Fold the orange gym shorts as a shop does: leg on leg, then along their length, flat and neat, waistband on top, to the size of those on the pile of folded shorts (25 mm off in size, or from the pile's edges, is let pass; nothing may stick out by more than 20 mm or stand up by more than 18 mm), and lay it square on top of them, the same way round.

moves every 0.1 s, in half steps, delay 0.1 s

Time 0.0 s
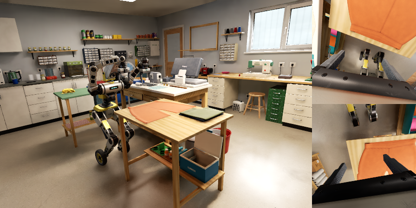C516 R419567698500600500568500573110e349528696 L468575751500600500432500427110e454538820

hold
E491503
E468511
E436522
E403533
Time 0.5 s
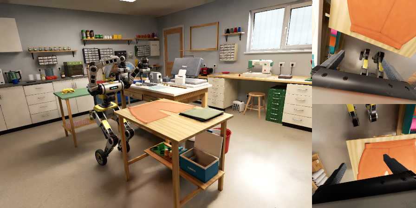C516 R419567698500600500568500573110e349528696 L468575751500600500432500427110e454538820

E378542
E364547
E364547
E378542
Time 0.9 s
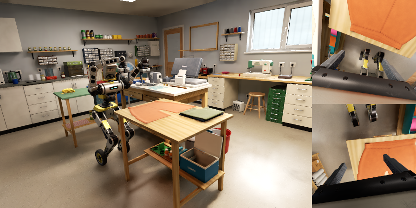C516 R419567698500600500568500573110e349528696 L468575751500600500432500427110e454538820

E405532
E440520
hold
hold
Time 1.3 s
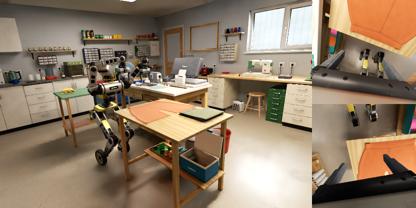C516 R419567698500600500568500573110e349528696 L468575751500600500432500427110e454538820

hold
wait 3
E501500
E513498
E540494
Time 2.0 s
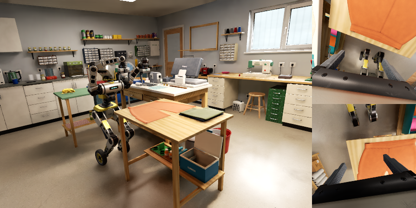C516 R419567698500600500568500573110e349528696 L468575751500600500432500427110e454538820

E574488
E605483
E624480
E628480
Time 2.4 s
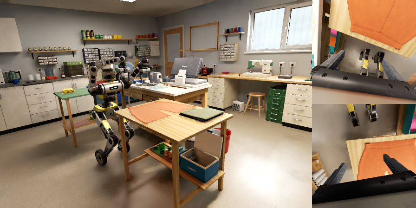C516 R419567698500600500568500573110e349528696 L468575751500600500432500427110e454538820

E617482
E590486
E555491
hold
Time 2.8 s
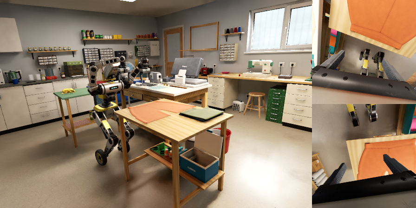C516 R419567698500600500568500573110e349528696 L468575751500600500432500427110e454538820

hold
hold
hold
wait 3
B500500496
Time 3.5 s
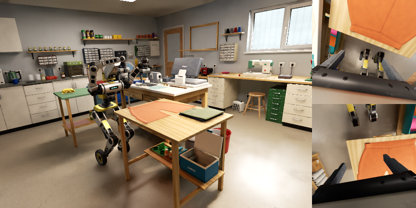C516 R419567698500600500568500573110e349528695 L468575751500600500432500427110e454538820

B500500490
B500500482
B500500475
B500500468
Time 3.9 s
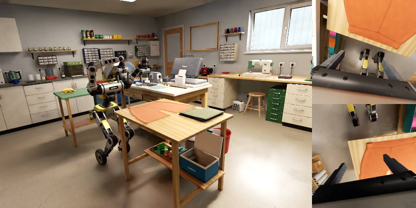C516 R415567695500600500572500569110e344528696 L466575745500600500428500430110e456538814

R499500499 L499500499 B500500462
B500500456
B500500449
B500500443
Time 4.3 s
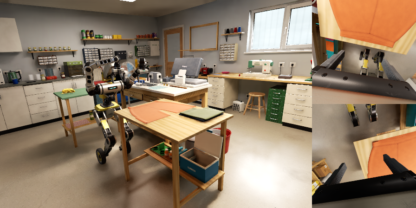C516 R403567688500600500581500559110e333528698 L461575730500600500419500441110e460537801

B500500439
L501500498 B500500434
B500500430
R498500499 L498500499 B500500426
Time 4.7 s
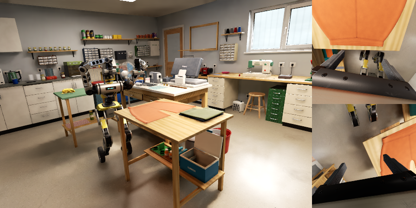C516 R384567680500600500591500542110e318528704 L449575710500600500409500458110e462537779

B500500424
B500500421
B500500419
B500500418
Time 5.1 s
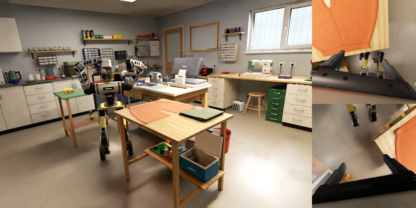C516 R360567676500600500598500518110e301528716 L430575689500600500402500482110e459537753

B500500418
B500500418
B500500419
B500500421
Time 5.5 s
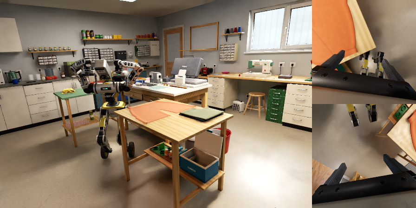C516 R334567679500600500600500493110e287528731 L406575674500600500400500507110e450537728

B500500423
B500500426
B500500429
B500500433
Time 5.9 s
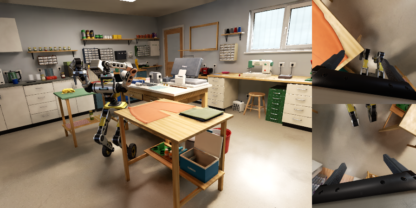C516 R312567686500600500596500470110e279528748 L381575665500600500404500530110e436537708

B500500437
B500500442
B500500448
R502500499 B500500454
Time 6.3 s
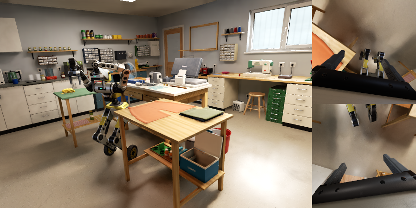C516 R296567696500600500589500454110e275528763 L360575662500600500411500546110e422537694

L502500499 B500500460
B500500467
B500500474
B500500480
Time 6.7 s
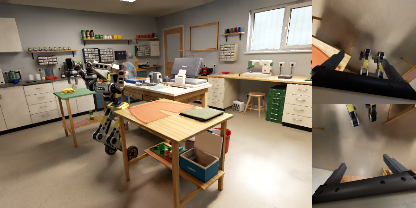C516 R288567702500600500583500444110e274528771 L348575662500600500417500556110e413537688

B500500487
R502500499 L503500501
B504500500
B513500500
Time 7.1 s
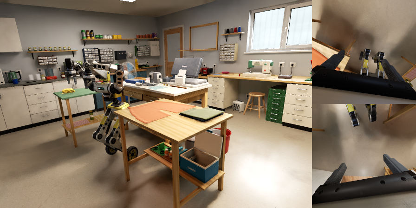C516 R287567704500600500582500443110e274528773 L345575662500600500418500557110e411538686

B523500500
B532500500
B540500500
B548500500
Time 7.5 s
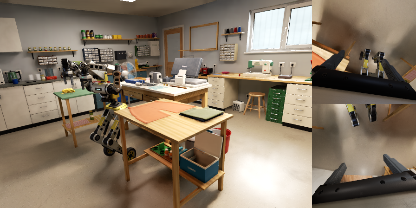C516 R279567693500600500582500443110e266528762 L338575652500600500418500557110e404538675

B554500500
B559500499
B563500499
B566500500
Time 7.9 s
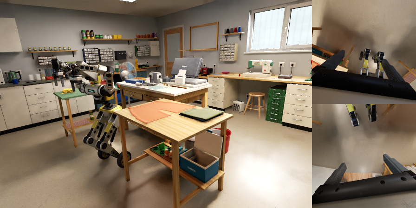C516 R264567672500600500582500442110e251528741 L323575630500600500418500558110e389538654

B567500500
B567500500
B565500500
B562500500
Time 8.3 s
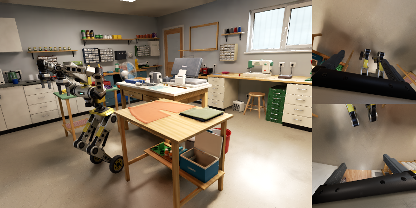C516 R247567647500600500582500442110e234528716 L305575606500600500418500557110e371538629

B557500500
B551500500
B545500500
B537500499
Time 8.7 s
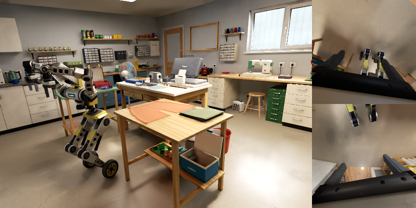C516 R233567628500600500582500442110e221528697 L292575587500600500418500558110e358538610

B528500499
B519500500
B510500501
B504500502
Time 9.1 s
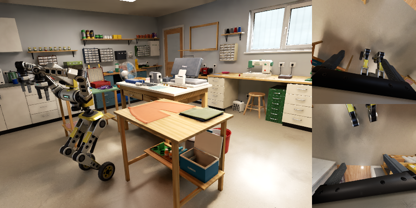C516 R228567620500600500582500442110e215528690 L286575579500600500418500558110e353538603

B504500507
B509500516
B515500524
B520500531
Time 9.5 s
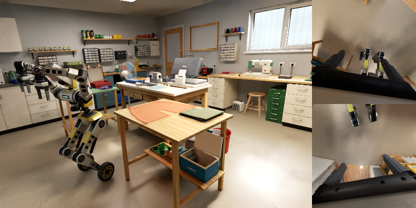C516 R229567615500600500584500446110e213528683 L290575576500600500416500554110e355538602

B524501538
R502500499 L502500499 B528501545
B532502552
B536502558
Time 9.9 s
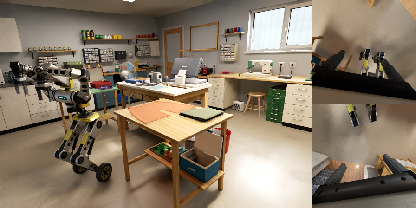C516 R234567596500600500591500458110e210528661 L300575566500600500409500542110e360538601

B539502563
B541502567
B543503571
R502500499 L502500499 B546504575
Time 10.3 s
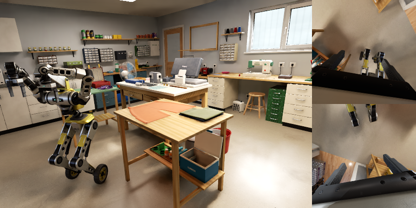C516 R247567569500600500597500478110e209528628 L317575553500600500403500522110e369538600

B548504578
B549503580
B549503581
R500500500 B549504581
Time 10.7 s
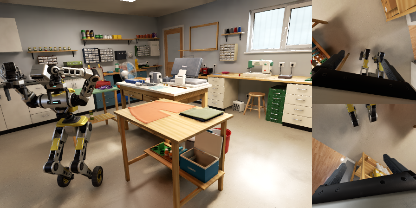C516 R269567541500600500600500502110e218528589 L341575543500600500400500498110e380538601

B550504581
B549504580
B548504578
B546503575
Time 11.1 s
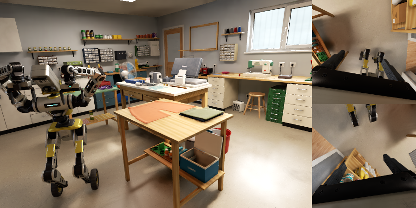C516 R297567520500600500596500527110e236528554 L366575539500600500404500473110e390538605

B544503572
B542503568
B539502564
B535502559
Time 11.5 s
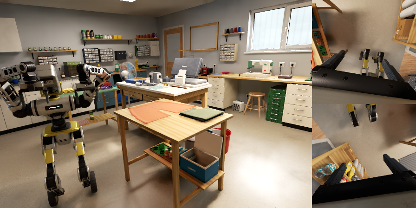C516 R325567507500600500589500546110e258528527 L389575541500600500411500453110e398538610

B532501553
B528501546
R498500499 L498500499 B524501539
B520501532
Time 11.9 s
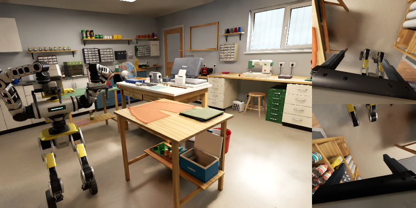C516 R345567502500600500581500559110e276528512 L403575545500600500419500441110e402538615

B515500525
B510500517
R497500500 L498500499 B506500509
B504500503
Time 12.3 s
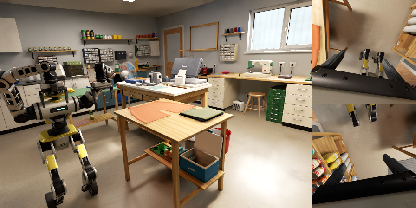C516 R353567501500600500577500563110e283528507 L409575547500600500423500437110e404538617

B511500500
B524500499
L503502497 B537500500
B547500500
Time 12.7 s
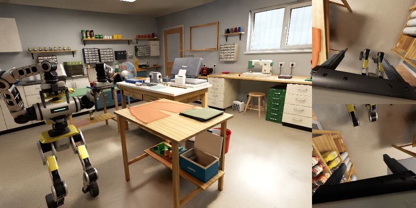C516 R359567494500600500577500563110e289528500 L415575539500600500423500437110e410538609

R501500498 B555500500
B560500500
B562500500
B560500499
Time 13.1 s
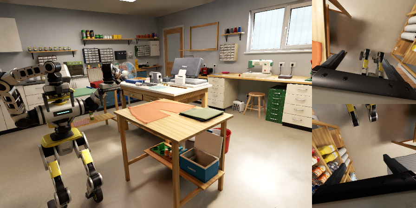C516 R376567474500600500577500563110e306528480 L431575519500600500423500437110e426538589

B556500499
B549500500
B540500500
B528500500
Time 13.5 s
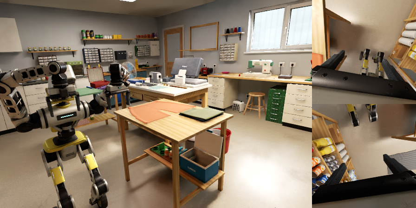C516 R390567456500600500577500563110e320528463 L445575501500600500423500437110e440538572

B515500500
B504500501
B500500505
B501500511
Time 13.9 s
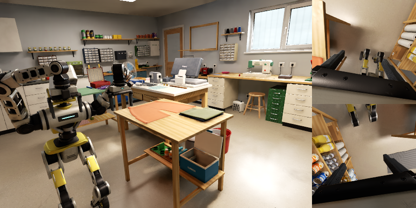C516 R392567454500600500577500564110e323528460 L448575499500600500423500436110e443538569

B504500517
B505500522
B506500528
B507500534
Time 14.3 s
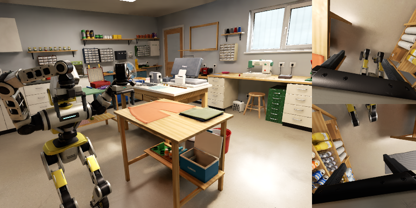C516 R399567456500600500573500569110e329528457 L451575505500600500427500431110e441538575

R501500501 L501500501 B508500540
B509500545
B510500550
B511501555
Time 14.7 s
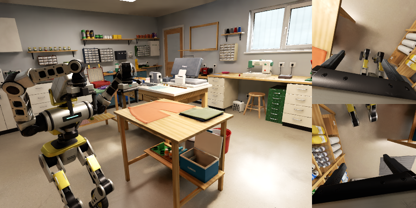C516 R413567462500600500563500578110e343528454 L458575518500600500437500422110e438538585

B512501559
B512501563
B512501566
L499500503 B513501570
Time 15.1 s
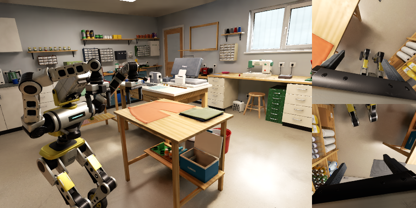C516 R430567474500600500546500589110e364528452 L464575537500600500454500411110e432538600

R501500502 B514501574
B515501576
B515501578
B516501580
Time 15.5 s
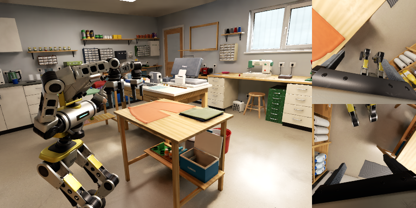C516 R448567492500600500525500597110e388528456 L465575562500600500476500403110e420538615

B516501582
B516501583
B516501584
B516501584
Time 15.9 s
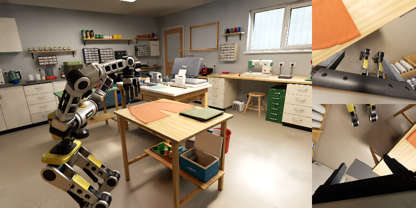C516 R462567516500600500499500600110e413528466 L461575588500600500501500400110e403538628

B516501583
B516502583
B516502582
B515501580
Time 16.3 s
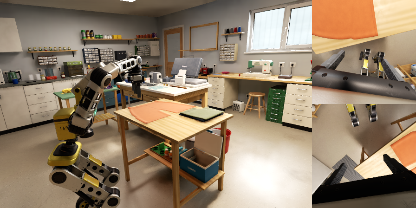C516 R469567544500600500473500596110e435528482 L450575613500600500527500404110e384538637

B515501578
B514501576
B514501573
B513501570
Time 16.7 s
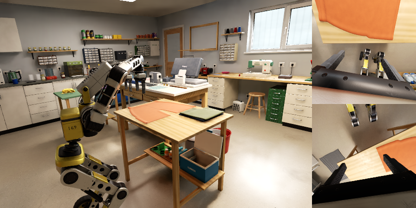C516 R469567569500600500452500588110e450528501 L434575632500600500548500413110e364538639

B513501567
B512500563
B511500559
R501500498 L501500498 B511500554
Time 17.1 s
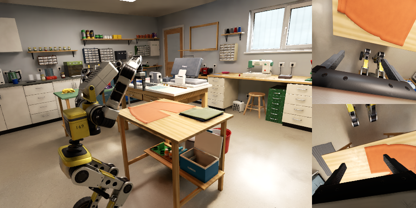C516 R465567590500600500435500576110e460528520 L418575644500600500565500424110e348538638

B510501549
B509501544
B507500539
B506500534
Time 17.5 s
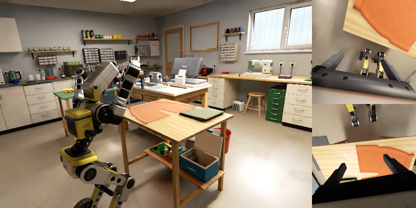C516 R459567604500600500425500567110e464528534 L405575652500600500575500434110e337538636

L501498499 B505500529
R500500500 B505500523
B504500517
R502500499 L503500500 B502500510
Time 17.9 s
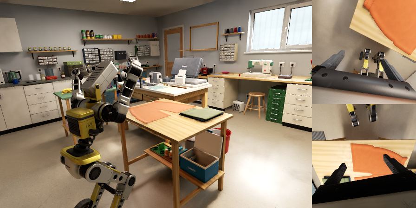C516 R456567611500600500421500561110e466528542 L399575655500600500579500439110e332538634

B500500504
hold
hold
hold
hold
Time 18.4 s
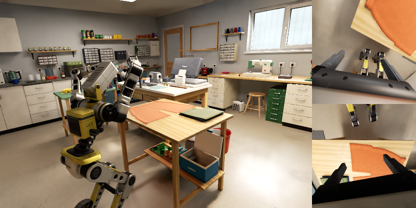C516 R455567612500600500420500560110e466528542 L398575655500600500580500440110e331538633

B507500500
B521500500
B537500500
B547500500
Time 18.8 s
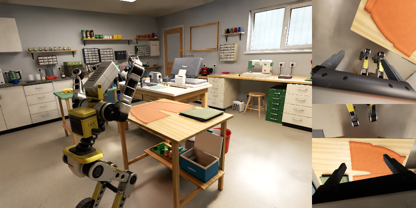C516 R460567618500600500420500560110e471528549 L403575661500600500580500440110e336538640

B549500500
B543500500
B531500500
B514500500
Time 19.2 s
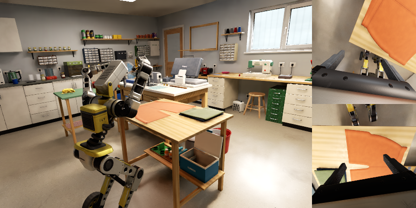C516 R472567634500600500420500560110e482528564 L415575677500600500580500440110e348538655

hold
hold
hold
hold
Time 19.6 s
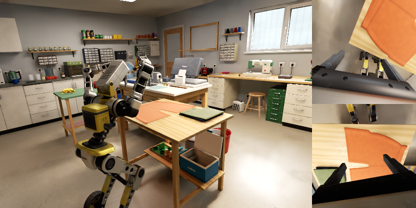C516 R472567634500600500420500560110e482528564 L415575677500600500580500440110e348538655

hold
R501508494500508500500 L502506503500508500500
R500516487500516500495 L505514506500516500495e501514514
R501520484500520500500e512500483 L503518508500518500500
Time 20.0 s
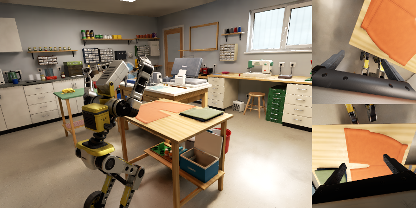C516 R472569632500600500424500565105e483528562 L415576677500600500576500435105e348539657

R501522484500522500496e521506484 L504518509500520500496
R499524483500524500500e519504483 L506520511500524500500
R501528482500526500496e518504481 L506524511500526500496
R500528480500528500500e524506482 L506526511500528500500
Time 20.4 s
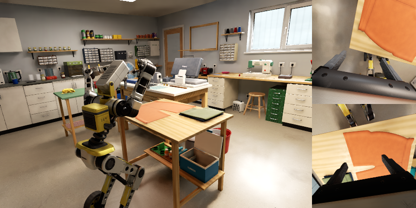C516 R472574629500600500437500578097e487528559 L416581680500600500563500423097e349542660

R500530477500530500496e527510482 L507526512500530500496
R502532476500532500500e527512482 L508526514500530500500
R500534477500532500495e525512481 L507528512500532500495
R501534474500534500500e520508480 L508530514500532500500
